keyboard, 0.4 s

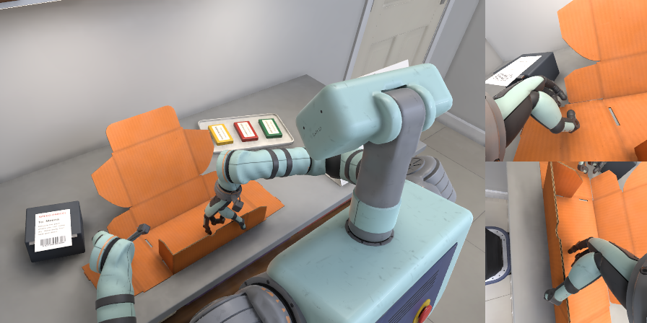R 46 833 735, 47 88 -8, -87 48 15, 56, tips 13 -6 102, 13 89 103, 6 37 62. L -212 849 669, 27 85 44, 86 -1 -51, 14, tips 14 -21 91, 14 -58 92, 5 -37 62. Base. Camera 1669, 7 63 77, 99 -10 0

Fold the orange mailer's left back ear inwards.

R> x14 index 0 -8 3 L> a13 f12 w24 k2 q3 j1
